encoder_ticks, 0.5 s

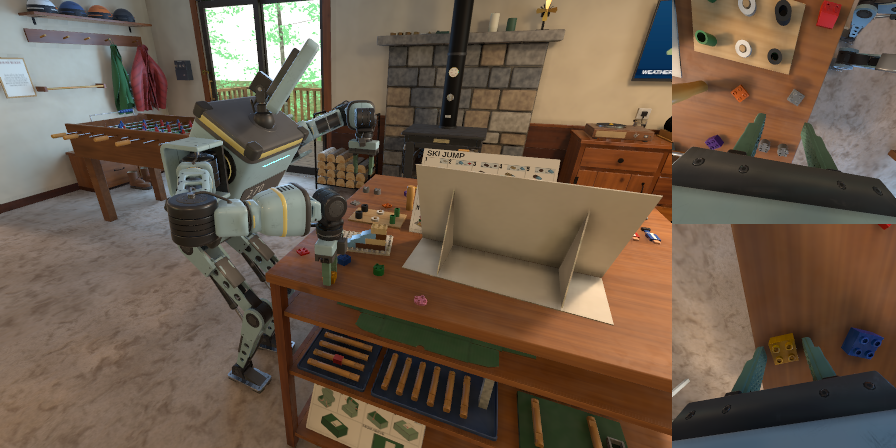R joints 122 54 -94 108 -91 86 -134, 502 -269 19, 0 1 -100, -15 99 1, 50. L joints 154 66 -105 128 108 -93 152, 396 290 147, 0 0 -100, -100 -2 0, 50. Torso joints 320. Base. Camera 829 -972 540, -36 83 -43, 92 40 0
3439,2659,981,3278,1009,3024,520,50,3796,2794,854,3502,3275,987,3780,50,320,0,0,2048

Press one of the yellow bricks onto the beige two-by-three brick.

3439,2659,981,3278,1009,3024,520,0,3796,2794,854,3502,3275,987,3780,50,320,0,0,2048
